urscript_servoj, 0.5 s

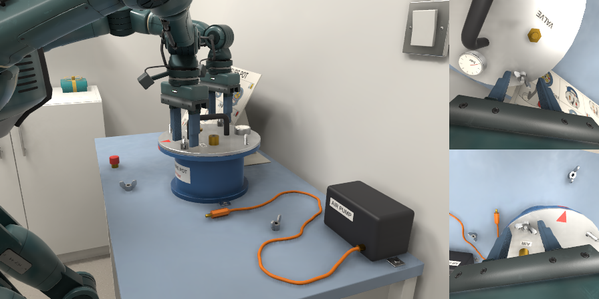R joints 117 22 -118 103 -68 69 -133, 428 -70 158, -1 0 -100, -39 92 0, 51. L joints 104 15 -112 66 -70 80 69, 566 91 157, 0 0 -100, -39 92 0, 50. Torso joints 369. Base. Camera 231 -846 402, 33 89 -32, 94 -35 0
servoj([2.0378, 0.3882, -2.0668, 1.7944, -1.1825, 1.2058, -2.3154]) # right
rq_move(138) # right
servoj([1.8218, 0.2613, -1.9567, 1.1458, -1.2143, 1.3911, 1.2055]) # left
rq_move(139) # left
set_torso([0.369])
set_base([0.000, 0.000, 0.0000])

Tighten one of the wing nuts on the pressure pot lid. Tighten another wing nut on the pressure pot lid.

servoj([2.0352, 0.3810, -2.0644, 1.7966, -1.1856, 1.2008, -2.3050]) # right
rq_move(200) # right
servoj([1.8173, 0.2526, -1.9543, 1.1352, -1.2128, 1.3907, 1.2047]) # left
rq_move(200) # left
set_base([0.000, 0.000, 0.0001])
